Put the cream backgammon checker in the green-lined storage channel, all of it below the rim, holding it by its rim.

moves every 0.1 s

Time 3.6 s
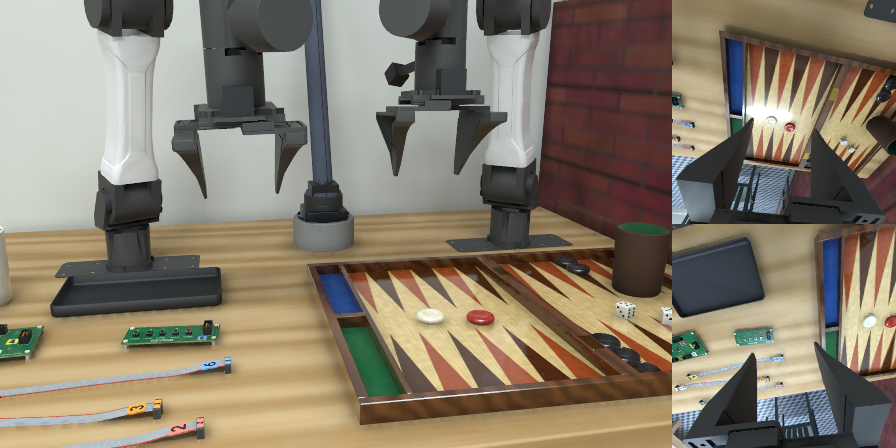C514 R473535419499600502598501519075 L531533442502600502598498518075

L500500500500500500475
L500504496500506501500
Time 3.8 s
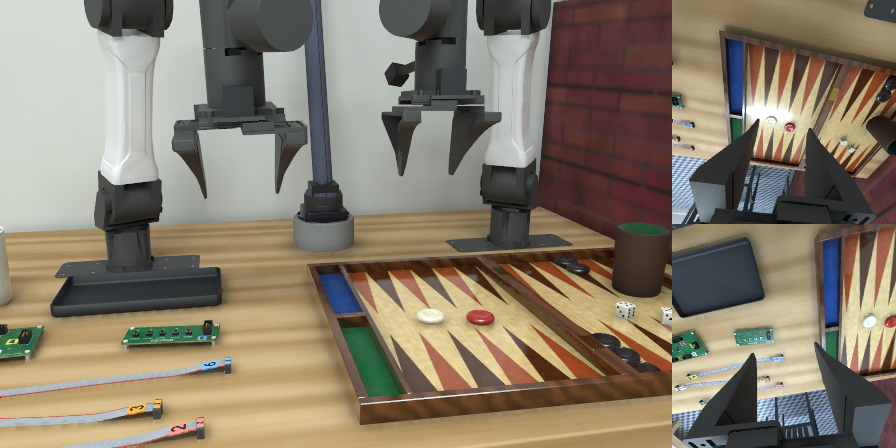C514 R473535419499600502598501519075 L531533442502600502598498517051

L500509489499516502500
L499516480498528504500
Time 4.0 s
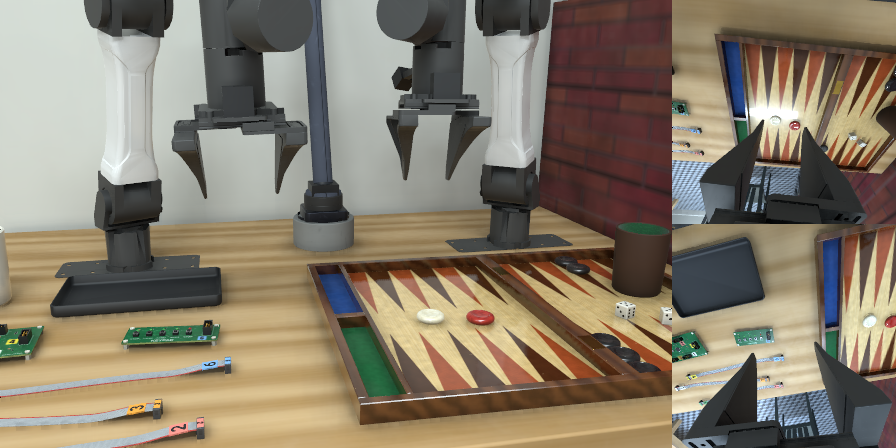C514 R473535419499600502598501519075 L530535439500600501600500503050

L500522473497537506500
L500526470496543507500
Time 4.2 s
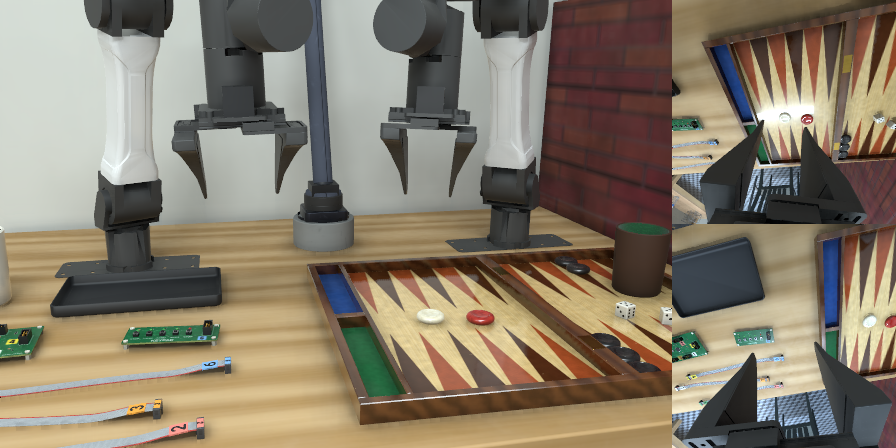C514 R473535419499600502598501519075 L530540434495600500597504476050

L502528470496546507500
L501530472497546507500
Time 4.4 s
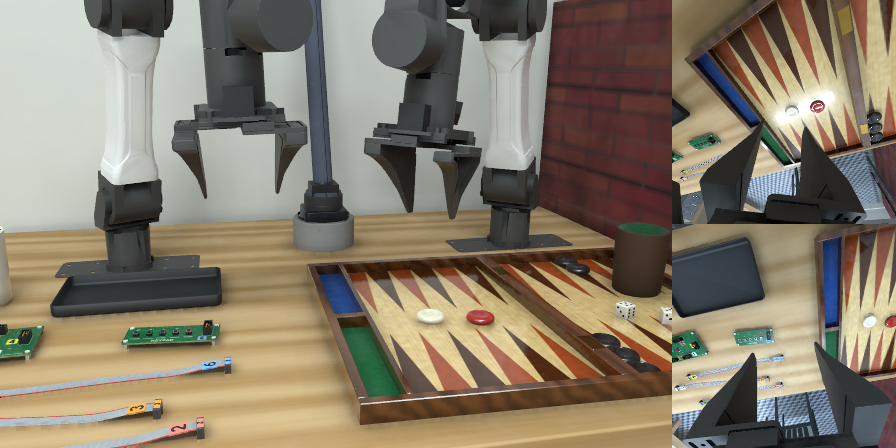C514 R473535419499600502598501519075 L531545428490600499584507446050

L500533473497546507500
L499536475497546507500
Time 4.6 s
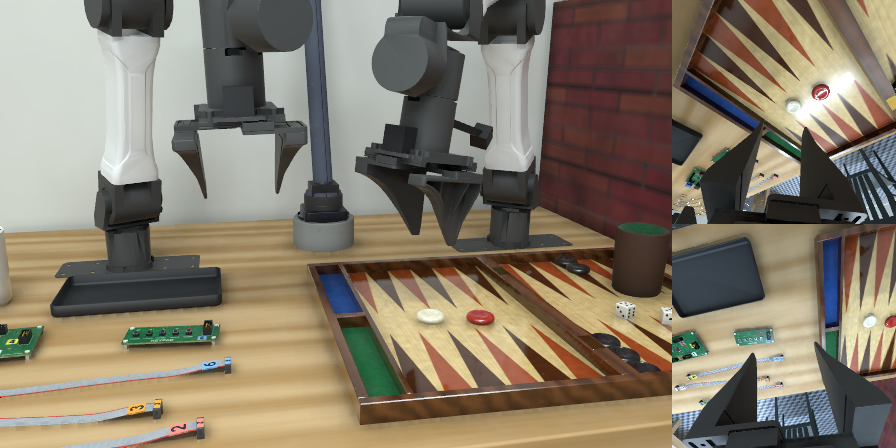C514 R473535419499600502598501519075 L530551423486599501562510422050

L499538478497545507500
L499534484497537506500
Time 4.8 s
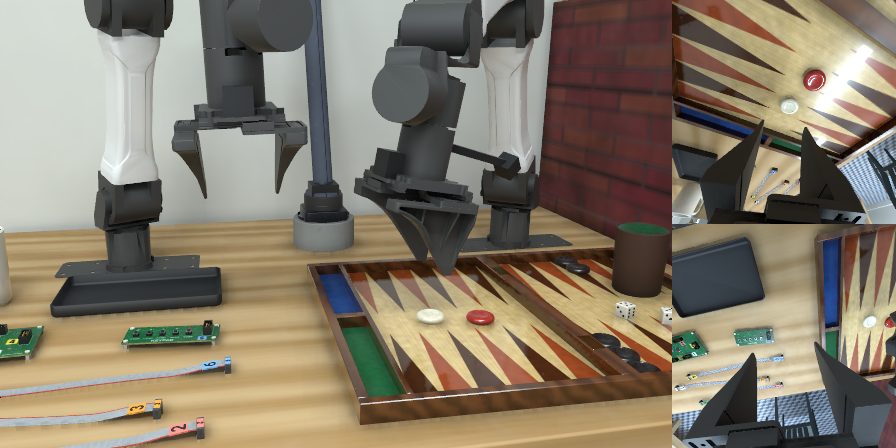C514 R473535419499600502598501519075 L530558419482598503536510407050

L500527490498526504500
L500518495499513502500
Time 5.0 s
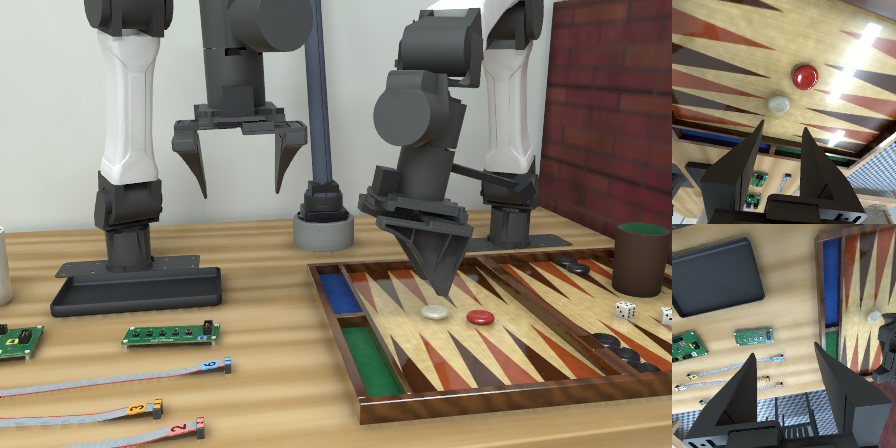C514 R473535419499600502598501519075 L530563417480598505521509403050

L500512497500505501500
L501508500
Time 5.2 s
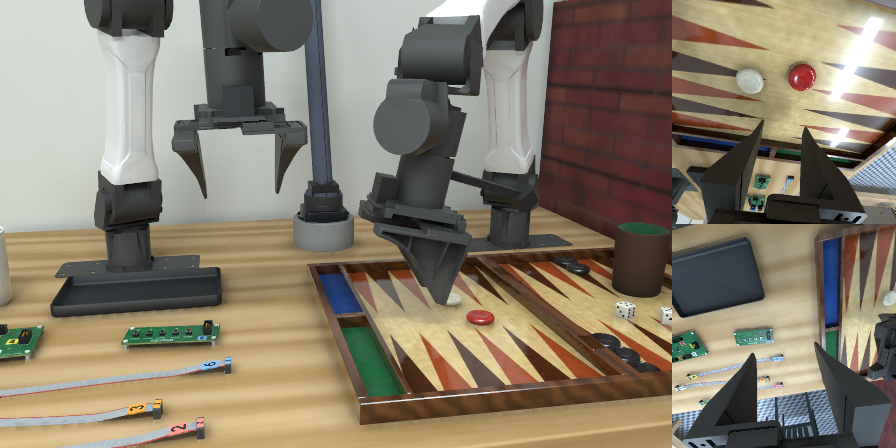C514 R473535419499600502598501519075 L530564417480598505519509402050

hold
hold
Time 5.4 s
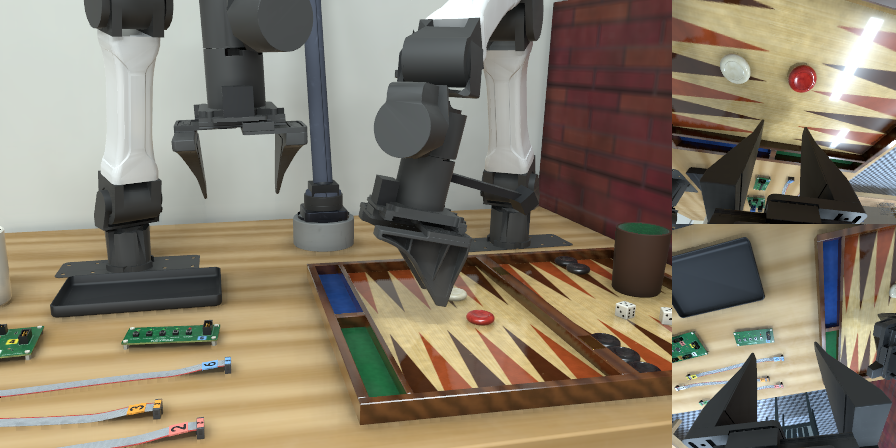C514 R473535419499600502598501519075 L530564417480598505519509402050

hold
hold
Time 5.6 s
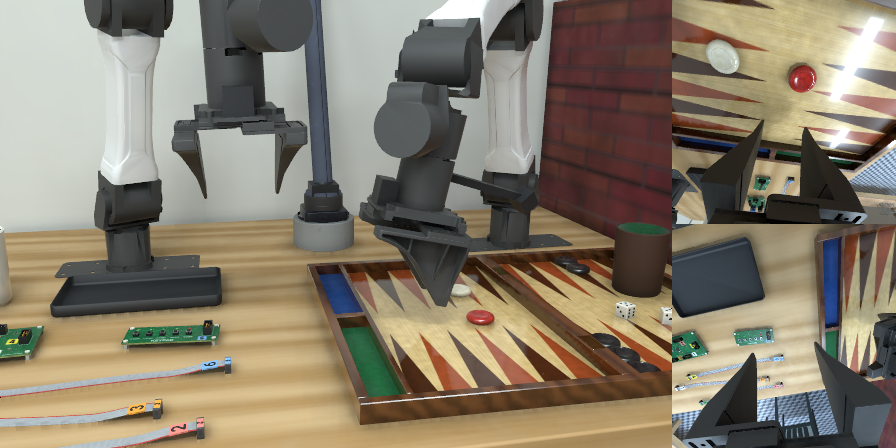C514 R473535419499600502598501519075 L530564417480598505519509402050

L505501508
L510500517501500499500
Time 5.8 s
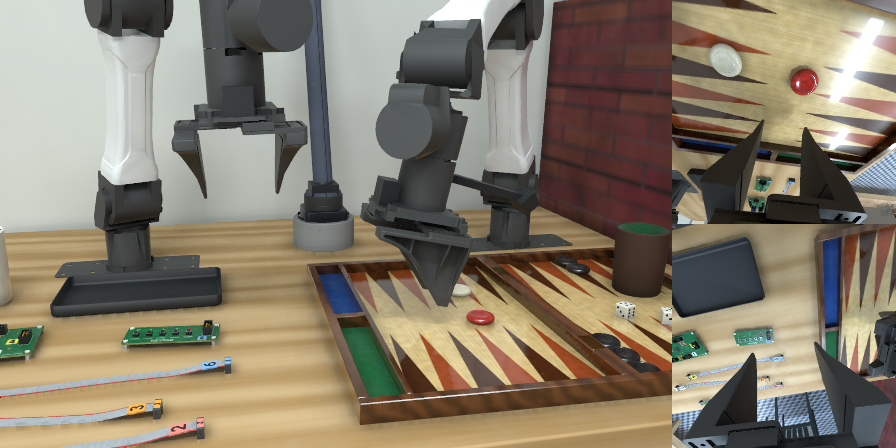C514 R473535419499600502598501519075 L531565419480598506519509402050

L514497527501501498500
L517495531500500498500
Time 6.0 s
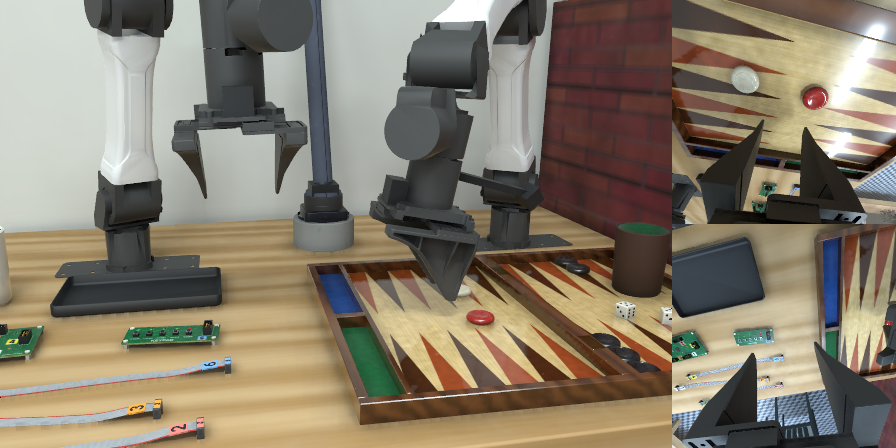C514 R473535419499600502598501519075 L534565425482598507519510402050

L519494535500500498500
L519497536500501497500
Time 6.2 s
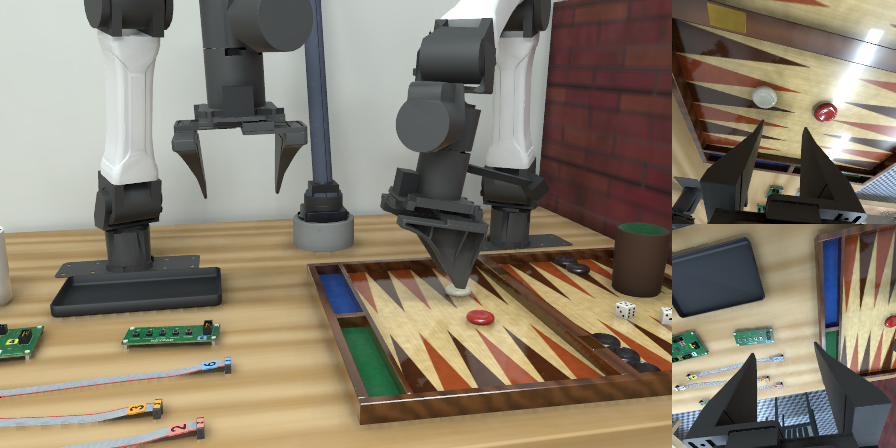C514 R473535419499600502598501519075 L538564432483598507519510402050

L516500531
L512503523
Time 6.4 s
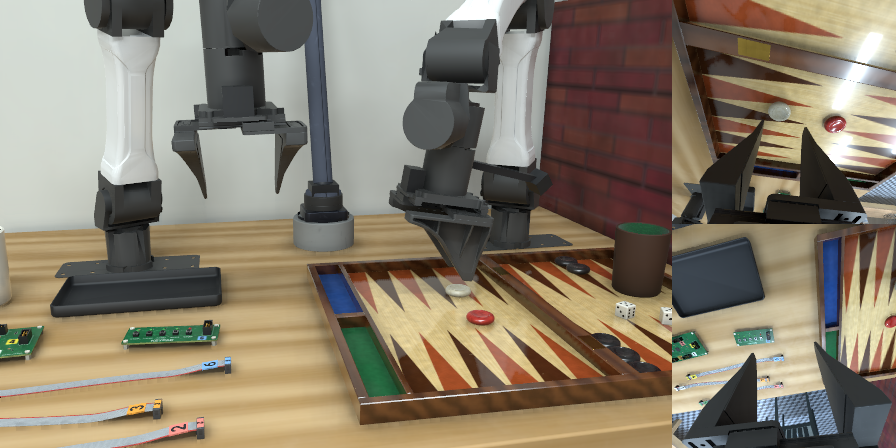C514 R473535419499600502598501519075 L541564437485599507518510402050

L507503513500499499500
L502503506
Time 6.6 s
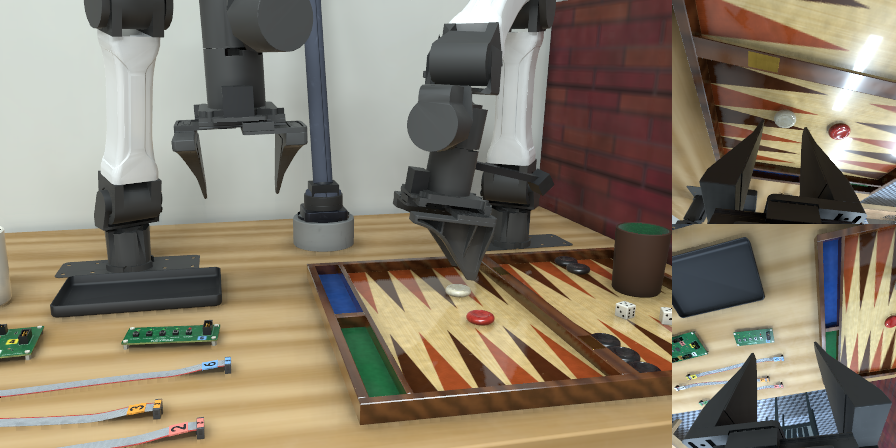C514 R473535419499600502598501519075 L543565439485599507519510402050

hold
hold
hold
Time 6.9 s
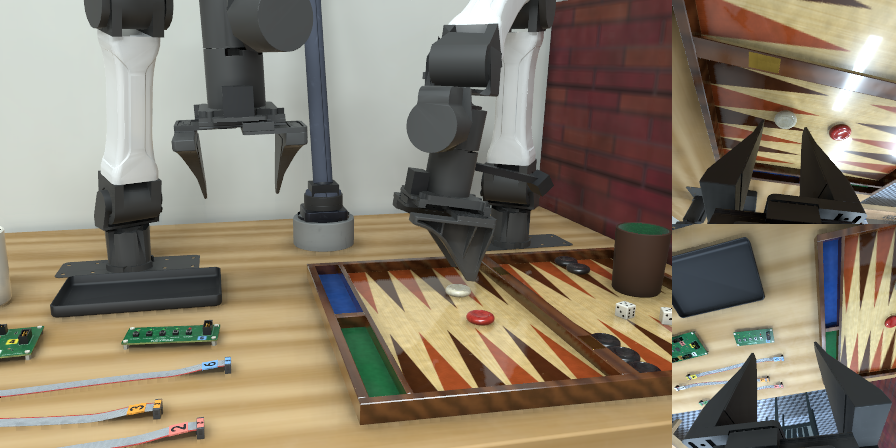C514 R473535419499600502598501519075 L542565439485599507519510402050

L499504500
L498508498
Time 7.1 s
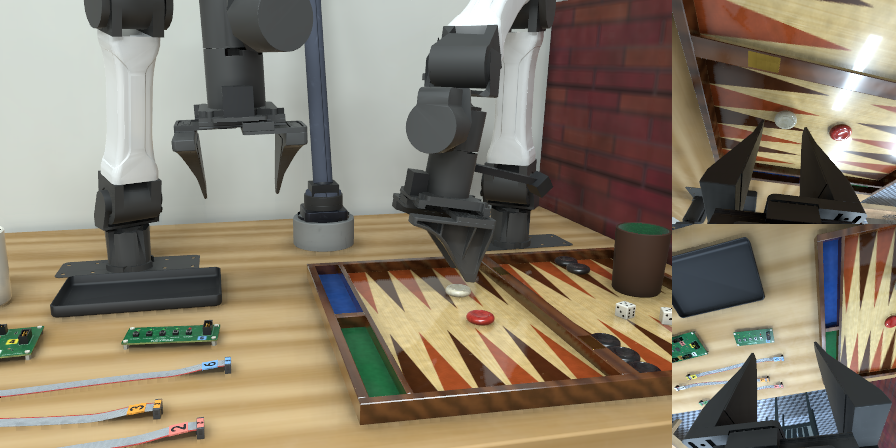C514 R473535419499600502598501519075 L542566439485599507519510402050

L498513498499500499500
L499516499
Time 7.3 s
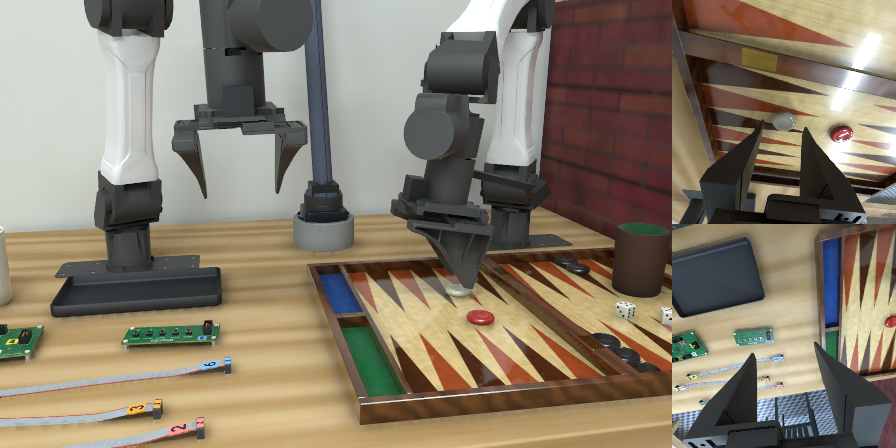C514 R473535419499600502598501519075 L542568439485599506519509402050

L500514501
L500510500500500499500
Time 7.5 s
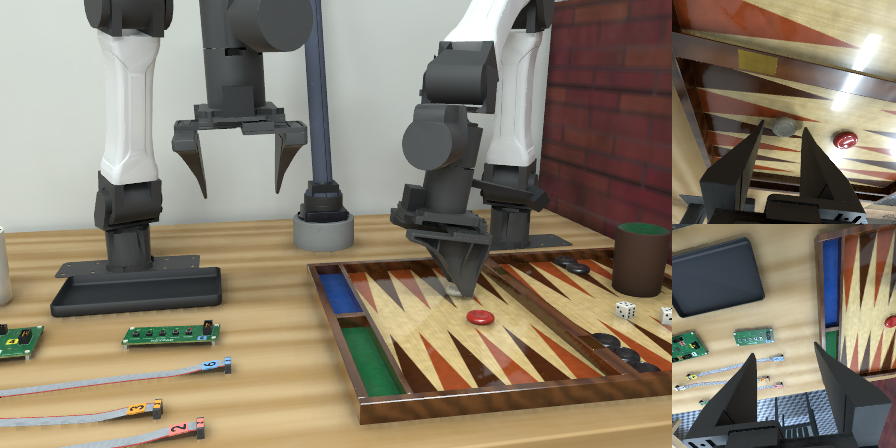C514 R473535419499600502598501519075 L542570439486599506519509402050

L500507500
L501506500
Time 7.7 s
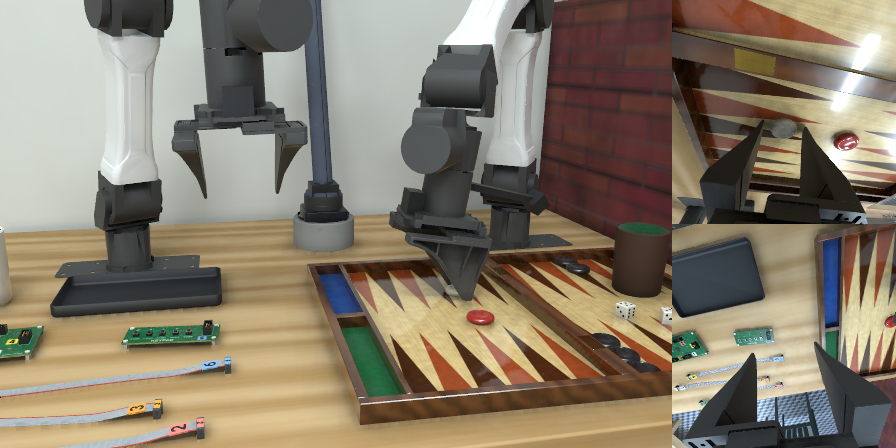C514 R473535419499600502598501519075 L542571438486599506519508402050

L501504501
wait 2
L501504501500500499460
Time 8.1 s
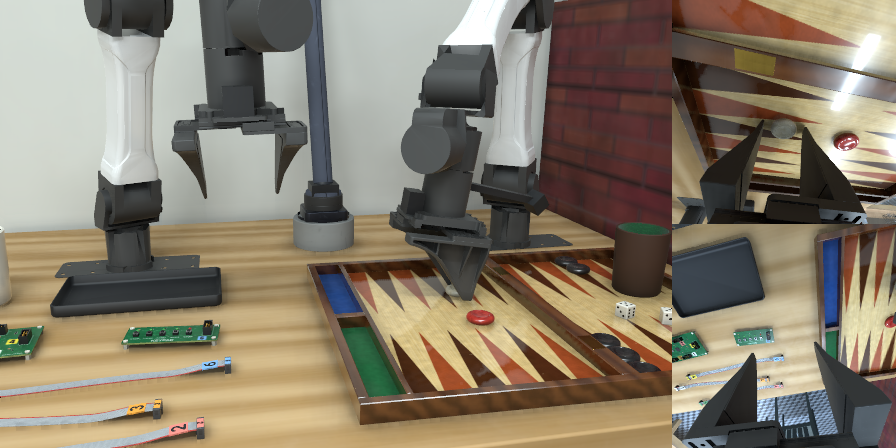C514 R473535419499600502598501519075 L541571438486599506519509402050

L501504501500500499460
L501504499500500499463
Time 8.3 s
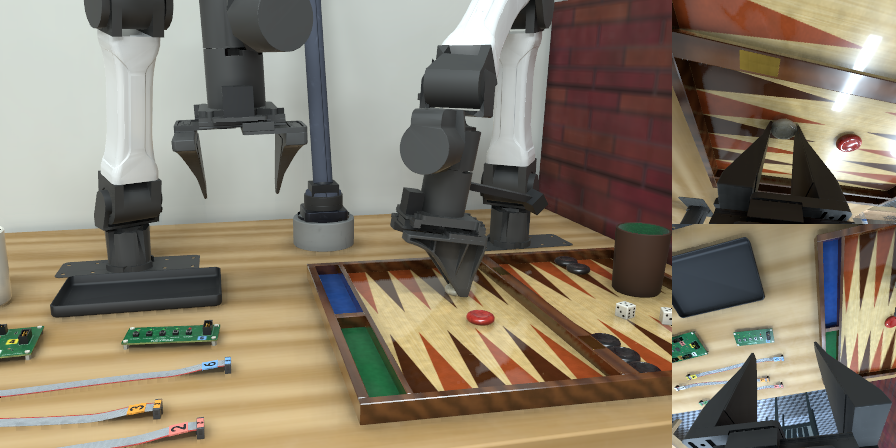C514 R473535419499600502598501519075 L541571439486599506519509402030

hold
L499500497
L498491494
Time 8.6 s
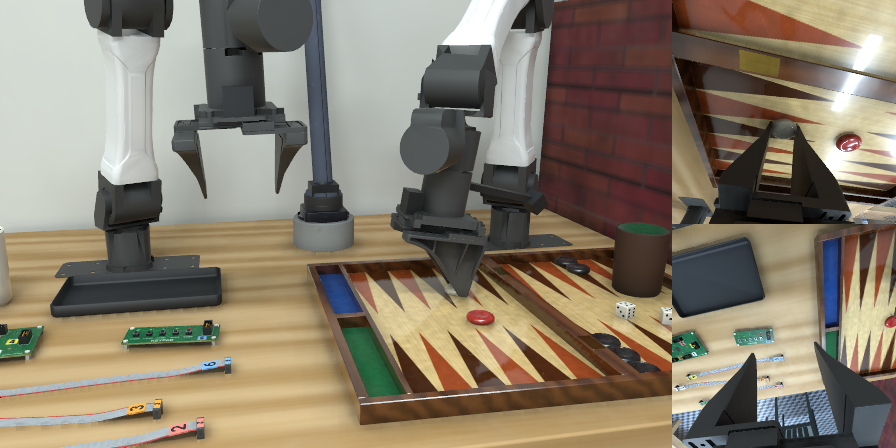C514 R473535419499600502598501519075 L541571439486599507519509402030

L493484487
L484481478
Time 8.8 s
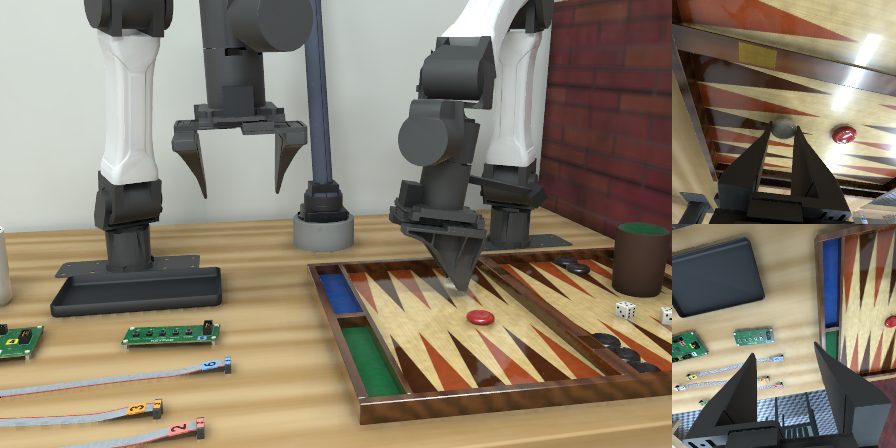C514 R473535419499600502598501519075 L540568437486599507519509402030

L477483472
L474487468
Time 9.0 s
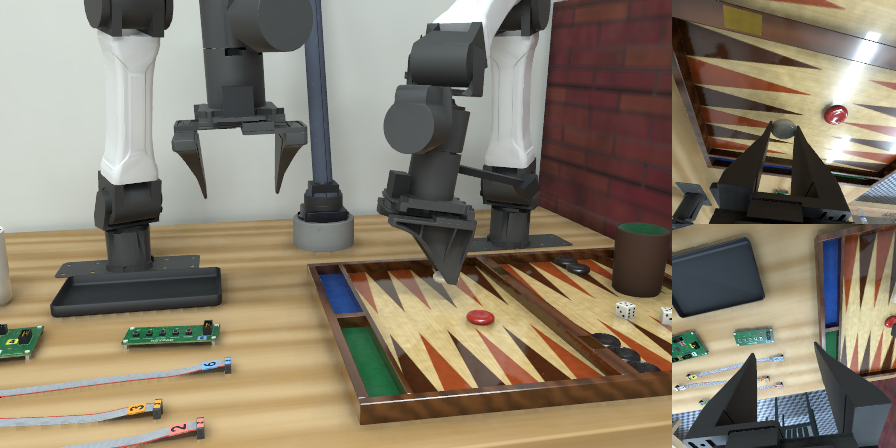C514 R473535419499600502598501519075 L535564432486599506519509402030

L473492467
L472495464
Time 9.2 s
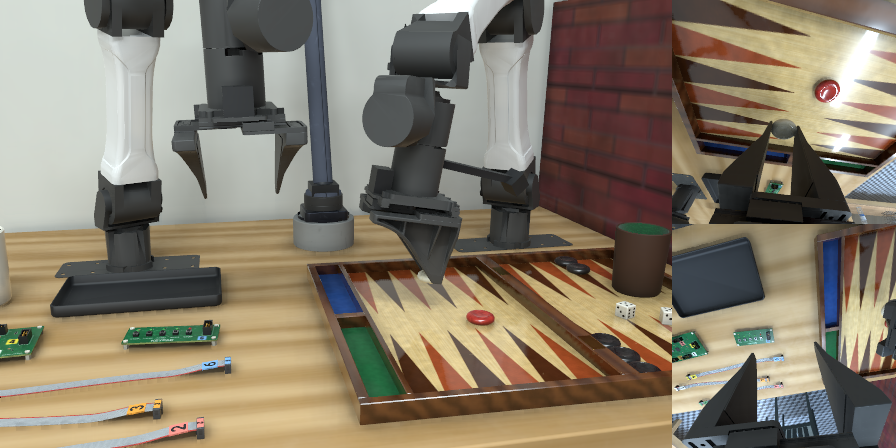C514 R473535419499600502598501519075 L529562425486599506519509402030

L473498464
L473501465
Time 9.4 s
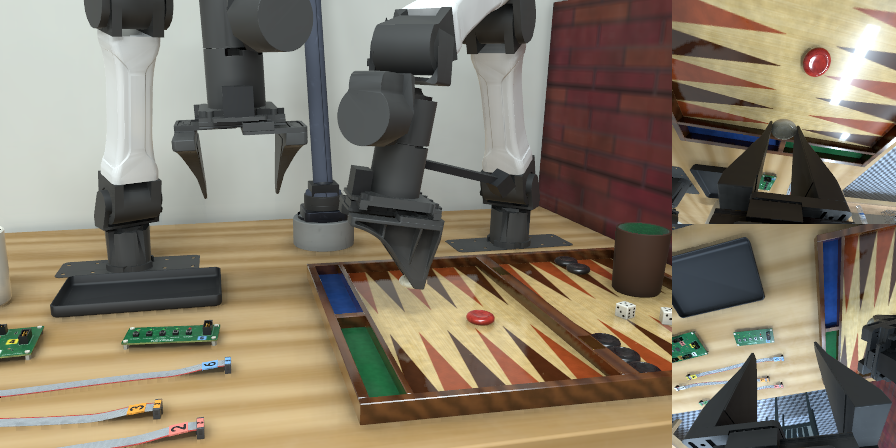C514 R473535419499600502598501519075 L523561418485599506519509402030

L472504465
L471508466
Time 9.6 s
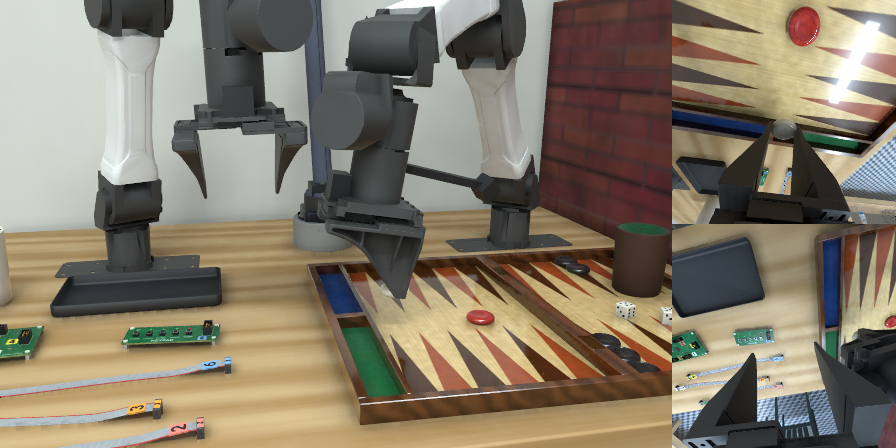C514 R473535419499600502598501519075 L517561411485599506519509402030

L475511471
L481512478
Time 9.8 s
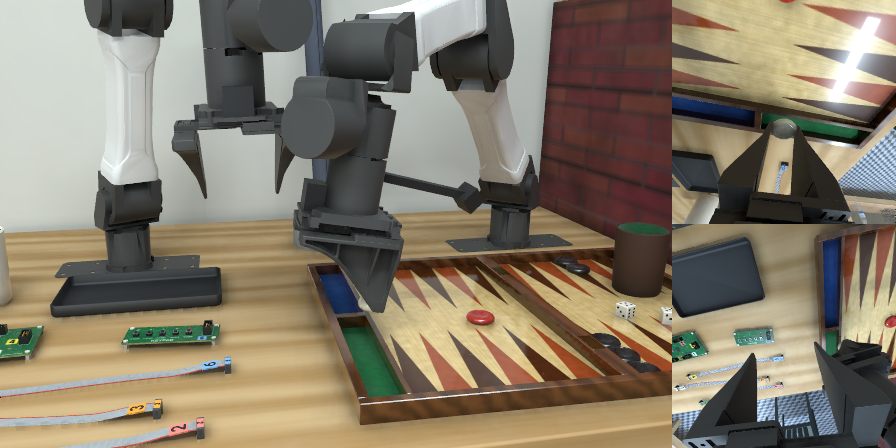C514 R473535419499600502598501519075 L512564405486599507519509402030

L490509487
L496505492499500499500
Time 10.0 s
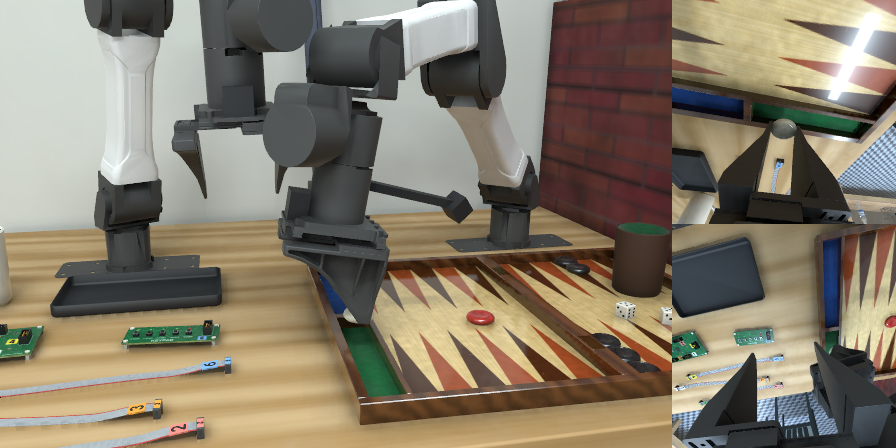C514 R473535419499600502598501519075 L509565402486599507519510402030

L499503496
hold
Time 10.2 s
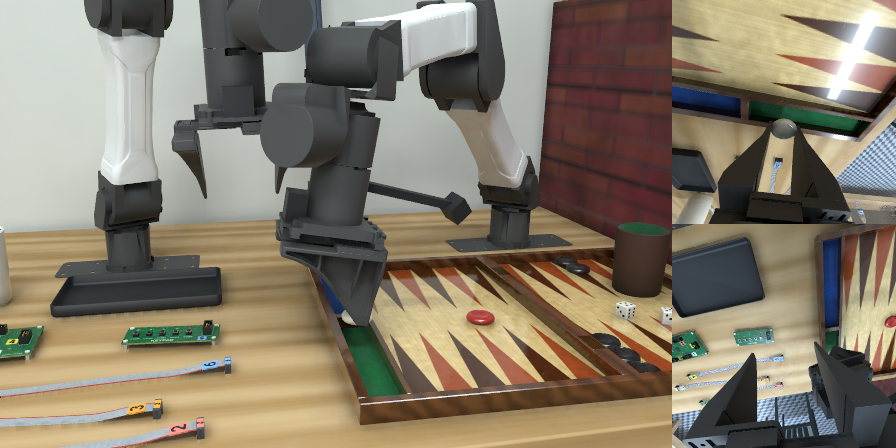C514 R473535419499600502598501519075 L509565401486599506519509402030

hold
hold
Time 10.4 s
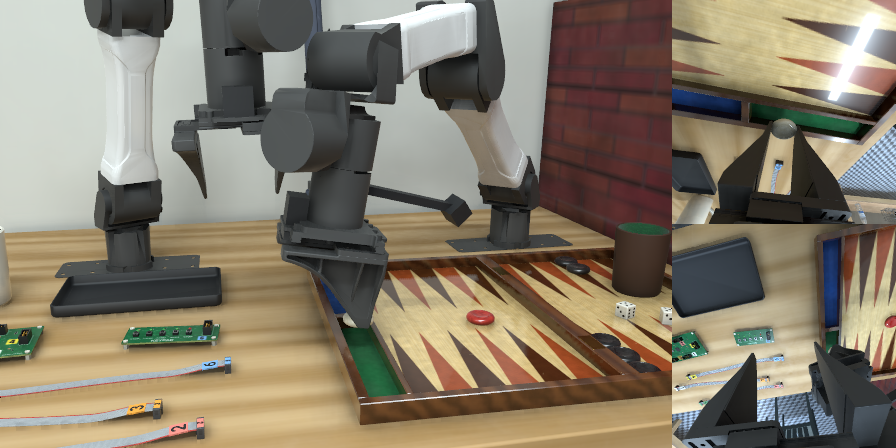C514 R473535419499600502598501519075 L509564401485599505519508402030

hold
L503510502502500497500
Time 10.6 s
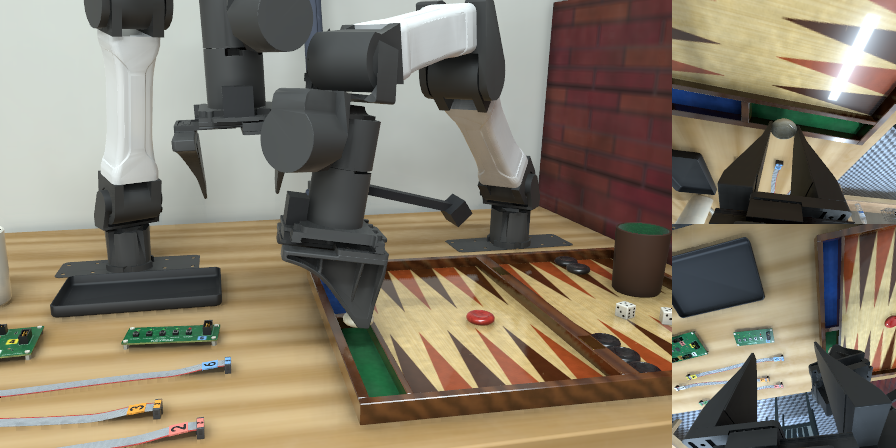C514 R473535419499600502598501519075 L509565401485599505519508402030

L504513502503500496500
L502514503
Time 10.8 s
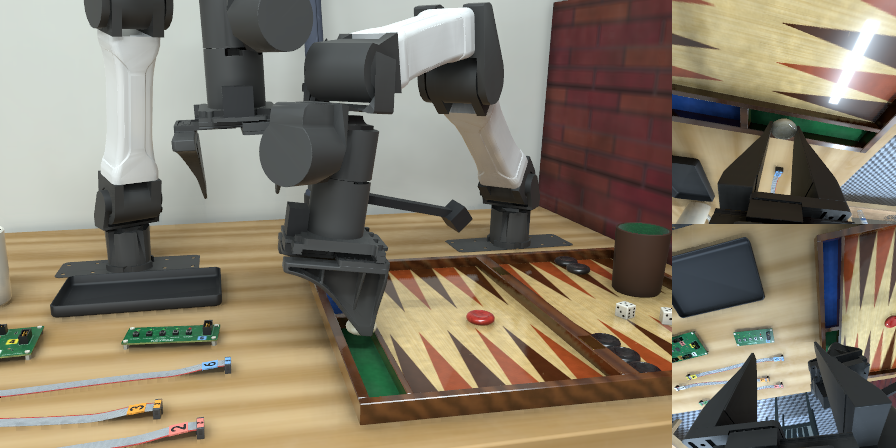C514 R473535419499600502598501519075 L510567401488599508519510402030

L500512501
L499511500
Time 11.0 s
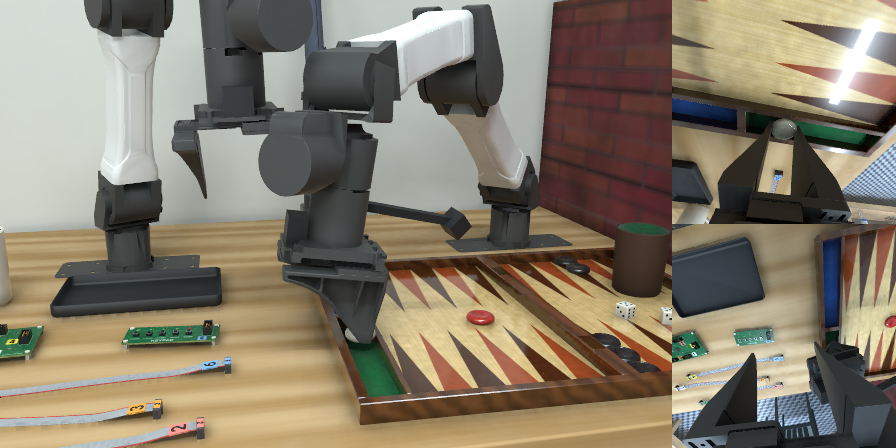C514 R473535419499600502598501519075 L509569401487599507519509402030

L500511502
L503510501
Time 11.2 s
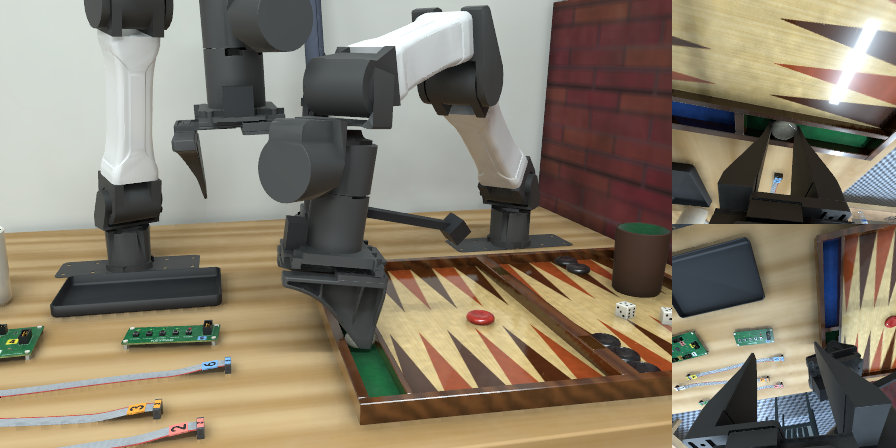C514 R473535419499600502598501519075 L509570401487599507519510402030

hold
hold
hold
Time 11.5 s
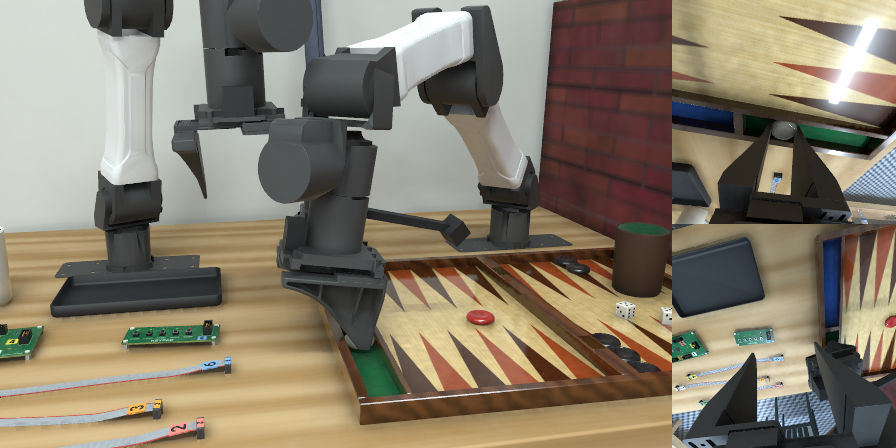C514 R473535419499600502598501519075 L509570400487599507519509402030

L503508503501500499500
L503510503
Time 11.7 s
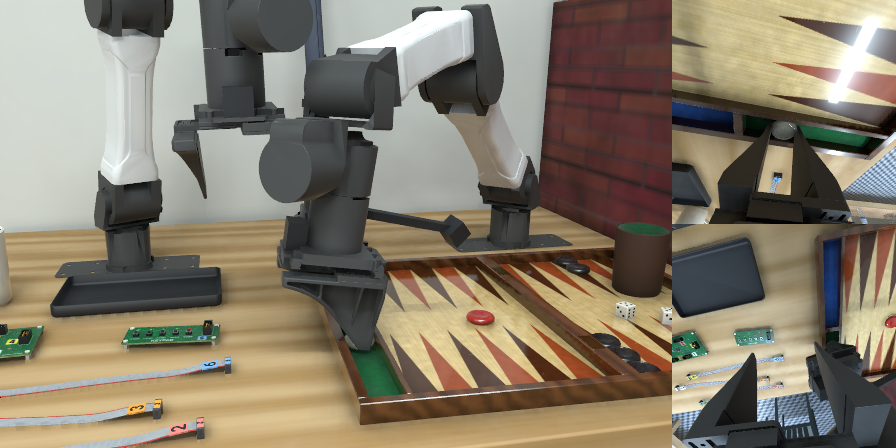C514 R473535419499600502598501519075 L509570400486599506519509402030

L502512503501501500500
L502511503
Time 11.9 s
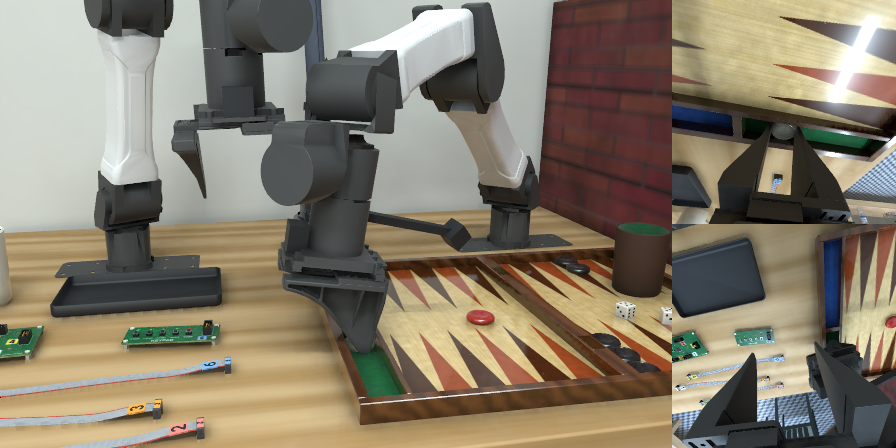C514 R473535419499600502598501519075 L509571401486599506518508402030

hold
L502510502
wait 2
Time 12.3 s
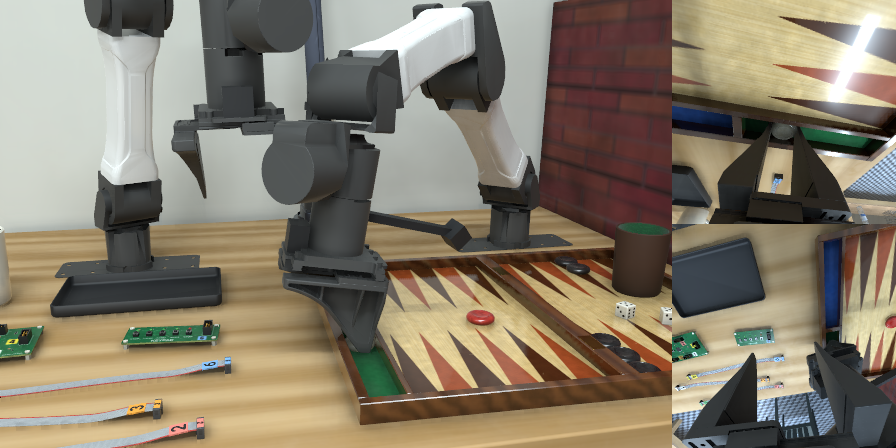C514 R473535419499600502598501519075 L509571401486599506518508402030

L501509502502500500520
hold
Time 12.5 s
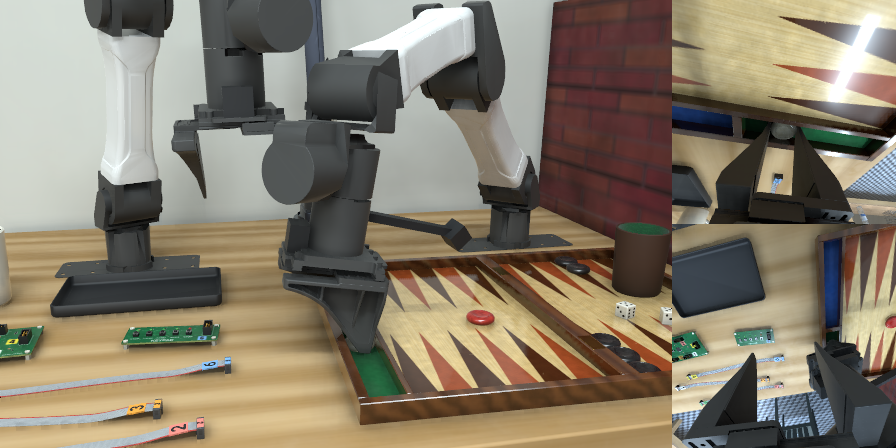C514 R473535419499600502598501519075 L509571400485599505519508402043

hold
hold
L502505505
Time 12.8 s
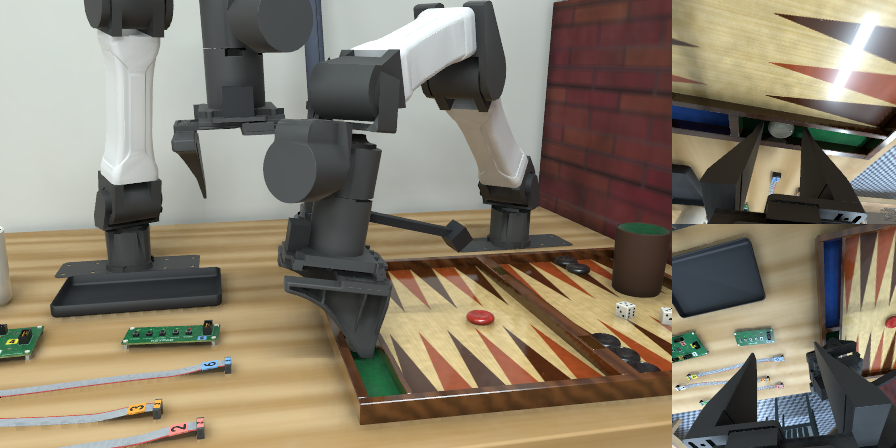C514 R473535419499600502598501519075 L509571400485599505519507402050

L502498505
L503487506
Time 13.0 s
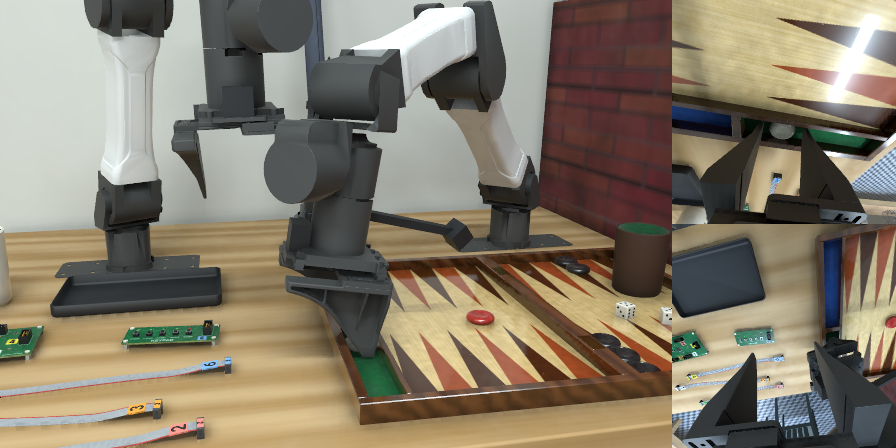C514 R473535419499600502598501519075 L510571401486599506519509402050

L504475508
L505469514
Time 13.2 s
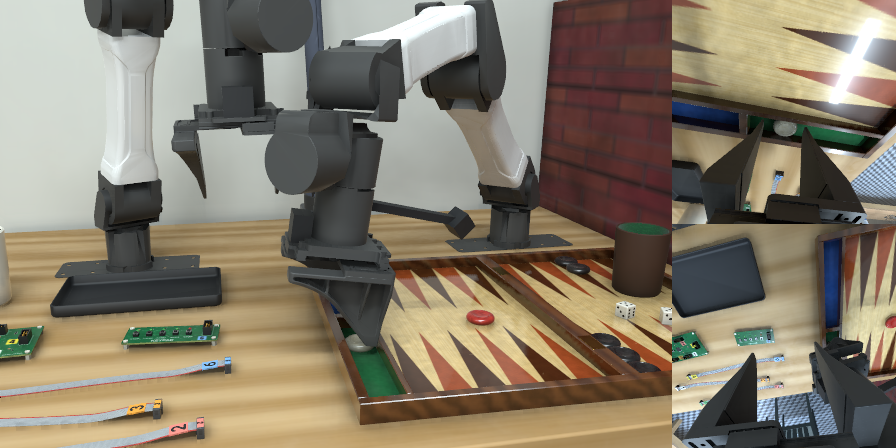C514 R473535419499600502598501519075 L510567402487599508519510402050

L509464517
L509467518
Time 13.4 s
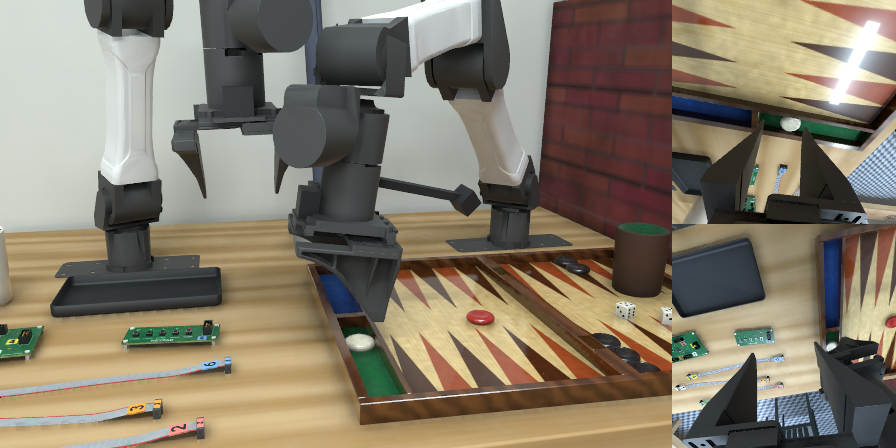C514 R473535419499600502598501519075 L512561405487599507519510402050

L508475516
L505484511
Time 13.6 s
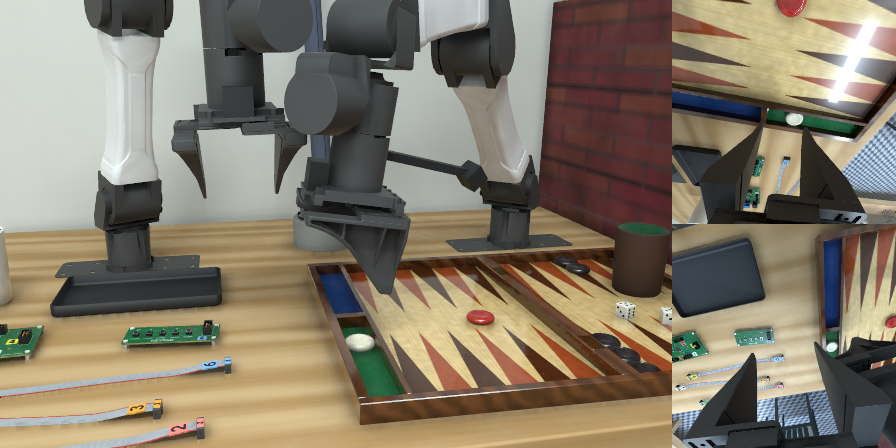C514 R473535419499600502598501519075 L514556408486599506518509402050

L502492508
hold
